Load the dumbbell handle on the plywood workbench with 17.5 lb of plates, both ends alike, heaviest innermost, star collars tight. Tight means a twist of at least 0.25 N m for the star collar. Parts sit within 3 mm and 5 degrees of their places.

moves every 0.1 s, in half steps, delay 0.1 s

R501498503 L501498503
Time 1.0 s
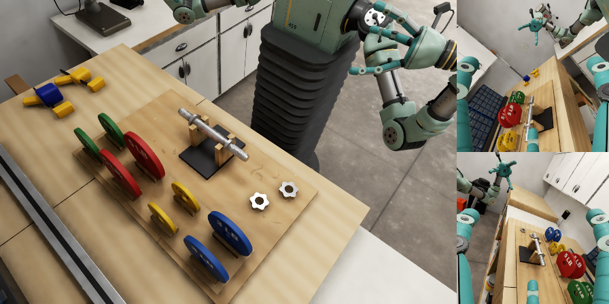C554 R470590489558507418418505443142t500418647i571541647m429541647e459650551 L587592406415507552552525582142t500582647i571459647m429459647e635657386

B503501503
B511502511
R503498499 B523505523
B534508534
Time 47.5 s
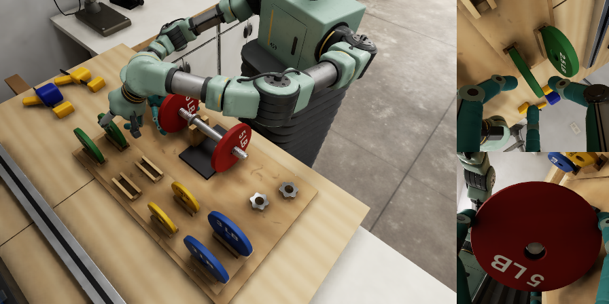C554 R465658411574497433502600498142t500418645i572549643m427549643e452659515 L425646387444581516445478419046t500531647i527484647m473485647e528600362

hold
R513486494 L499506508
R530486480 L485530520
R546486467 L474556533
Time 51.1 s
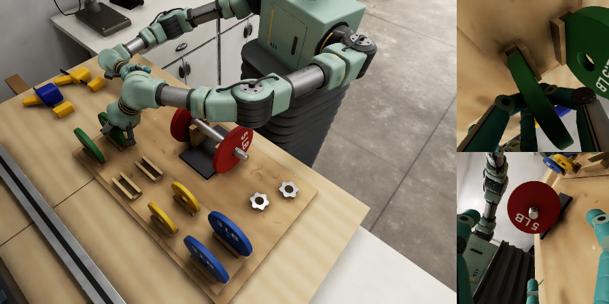C554 R441659433574500433500600500141t500421647i568540647m433539647e449651522 L416666396444581516445479419006t500514644i491506637m504493642e519613372

R509494499t500496498i508505497m491505497
hold
Ri507504498
hold
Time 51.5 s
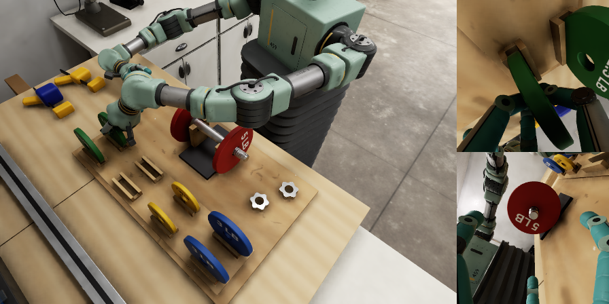C554 R441659433574500433500600500139t500422647i567539647m433539647e449651522 L416666396444581516445479419006t500514644i491506637m504493642e519613372

hold
hold
L508462501499502502500
L510434502496504500500
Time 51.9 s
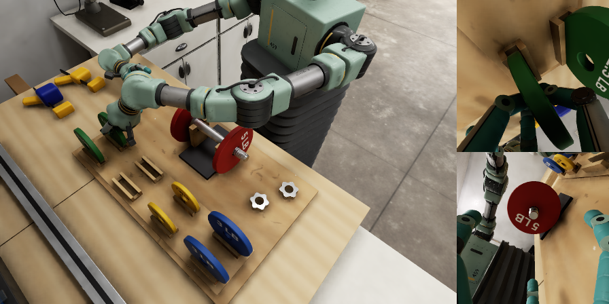C554 R441659433574500433500600500142t500421646i568540647m431539646e449651522 L416666396444581516445479419006t500514644i491506637m504493642e519613372

L519418507485512500500
L530424512474520500500
L538444517466528499500
L539458516463530500500
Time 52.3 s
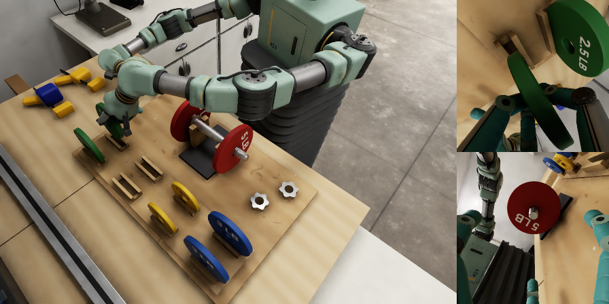C554 R441659433574500433500600500142t500421646i569540647m431539646e449651522 L417656397446583514440473424006t500514644i491506637m504493642e519605372

L537470515463530500500e502454512
L536476517463530500500
L536476517464530498500
L539478520464530498500
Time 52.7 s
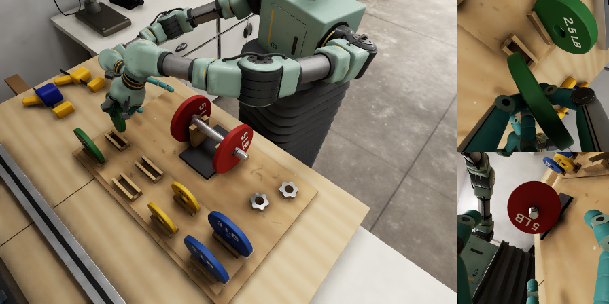C554 R441659433574500433500600500142t500421646i569540647m431539646e449651522 L423651400448585505428459444006t500514644i491506637m504493642e521596373

L542478519464530498500
L543480522464530498500
L546482520464530498500
L546484520463530500500
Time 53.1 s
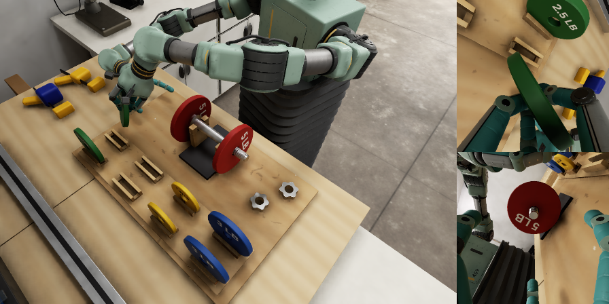C554 R441659433574500433500600499142t500421646i569540647m431539646e449651522 L429649403449586496419450468006t500513644i491506637m505493642e523588375

L549486522463530500500i484509485
L549488524464530498500
L550492525464530498500
L550494525464530498500
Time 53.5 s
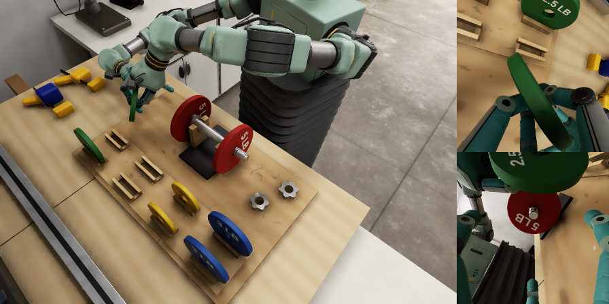C554 R441659433574500433500600500142t500421646i569540647m431539646e449651522 L436648406448584486415447496006t500513644i490506637m505493642e525580377

L550496525464530498500
L548500521464530498500m519521477
L546504520466530499500i486509485
L542506519466530499500
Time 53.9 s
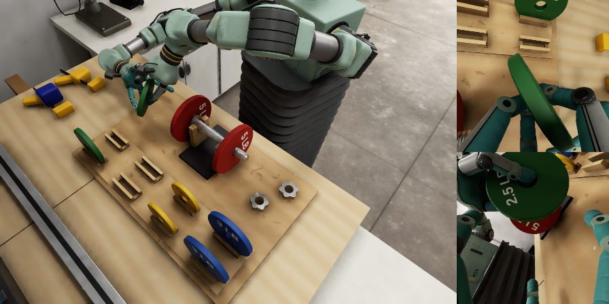C554 R441659433574500433500600500142t500421646i569540647m431539646e449651522 L444648411446581477416450523006t500513644i489506636m505493642e526574381

L542508519466530499500i487509486
L540510518464530498500t500480488i487509487
L540514518464530498500i486508487
L536516517464528498500e488484547
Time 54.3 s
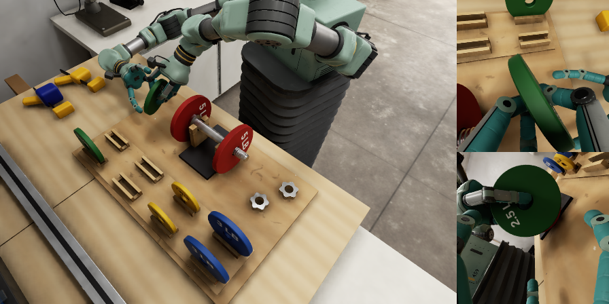C554 R441659433574500433500600500142t500421646i569540647m431539646e449651521 L451651414441575470424460551007t500512643i488506635m506493642e525568389

L536516517464528498500i487508486e487486549
L535516516466528499500m518520479e486490550
L535514514468528500500e488494545
L532512513472524500500e490496541
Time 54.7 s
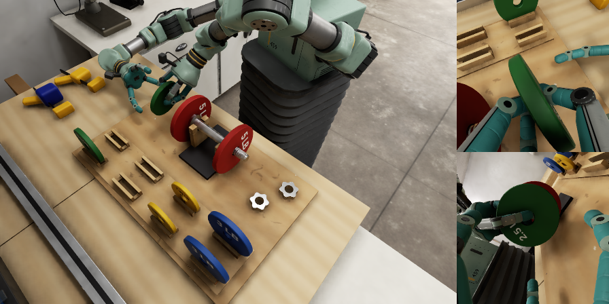C554 R441659433574500433500600499142t500421646i569540647m431539646e449651521 L455655417437569465433473569007t500513643i488506635m506494641e524566395

L523506507483516500500e492500525
hold
hold
hold
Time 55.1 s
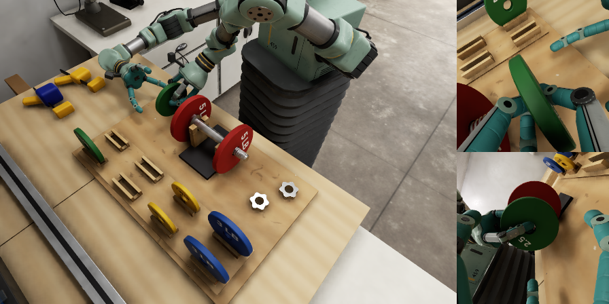C554 R441659433574500433500600499142t500421646i569540647m431539646e449651521 L458658418433565464441483579008t500513644i488506635m507494641e522565401

hold
hold
R506496500 L506490500500500500500
R517496494502500501500 L506490500500498500500
R535496482502502501500e500502504 L506490502499496497500
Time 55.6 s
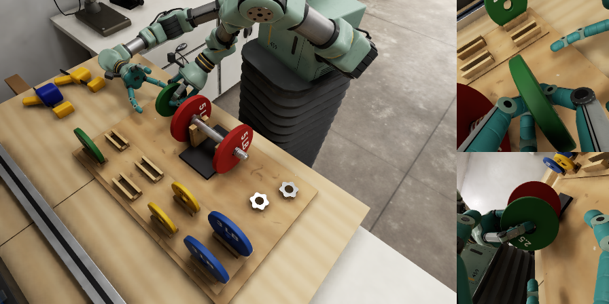C554 R441659433574500433500600500142t500421646i569540647m431539646e449651521 L458658418433565464441483579008t500513644i488506635m507494641e522565401

R557494471503502503500 L506492502499496497500
R569494461503504503500
R570492459
R562494458
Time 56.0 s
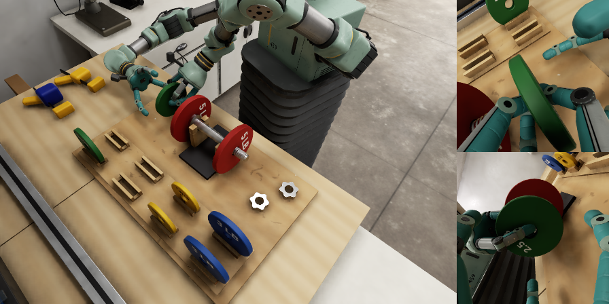C554 R448659429574502432499600501142t500421646i569540647m431539646e449652524 L458658418435566462439485578008t500513644i488506635m507494641e522565402

R546496467t500507500i496497500m505497500
R529496477
R515496489i496498500m505497500
Rt500502500i496498500m505498500
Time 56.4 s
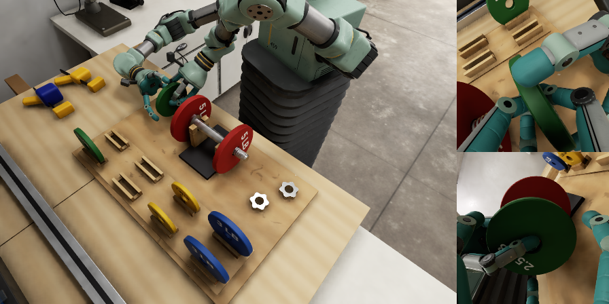C554 R457658422573502432499600502131t500427646i565537647m436537647e450655523 L458658418435566462439484578008t500513644i488506635m507494641e522565402

Rt500501500i496498500m505497500
Rt500501500i496498500m505497500
R506498500t500502500i496498500m504497500
Rt500503500i496498500m505497500
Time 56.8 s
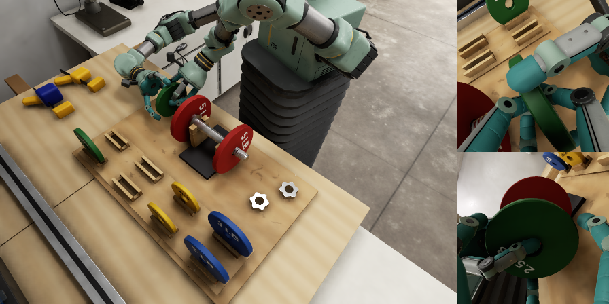C554 R457658422573502432499600501123t500429646i561535647m441534646e450655523 L458658418435566462439485578008t500513644i488507635m507494641e522565402

Rt500504500i496498500m505497500
Rt500504500i496498500m505497500
Rt500499500i500500499m500500501
Rt500511502i486492501m515491501
Rt500524501i470483499m531482498 L506498500t500489495i493504494m510510491
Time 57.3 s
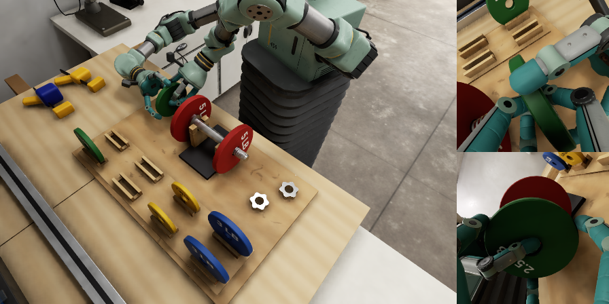C554 R457659422573502432499600501118t500431646i557533646m443532646e450655523 L458658418435566462439484578008t500513644i488506635m507494641e522565402

Rt500534499i459476494m543476492 L504500500t500501500i499500500m501500500
L504502500t500502500i501499500m499499500
Ri460475494m541475492 Lt500503500i503499500m498499500
Rm541474492 Lt500503500i504499500m497500499
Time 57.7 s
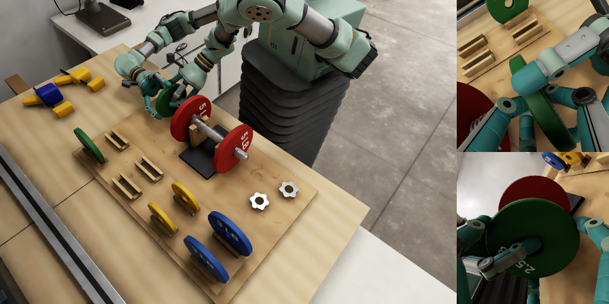C554 R457659422573502432499600502113t500435647i555533646m446533647e450655523 L458658418434565462439484578009t500515644i488505636m505491642e522565402

L506496500t500509501i515492505m487496501
Lt500522502i531484508m476493503
Lt500526501i542478509m475492503
Lt500514501i542478507m482495502
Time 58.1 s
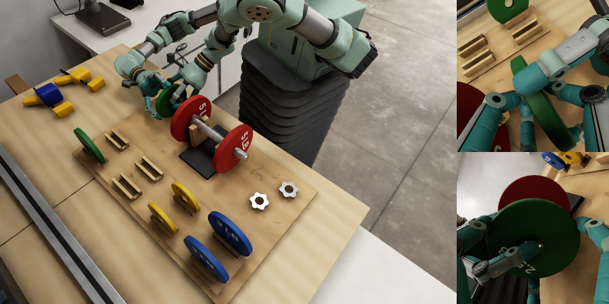C554 R457659422573502432499600502113t500435647i556534646m446534647e450655523 L459658418434565462439484578018t500529646i503496639m490486644e522565402

Lt500501501i526487504m488499502
Rm540472492 L512490507t500493501i505498502
L525472519t500492501i494503502m496502501
L540452535t500495500m498501500
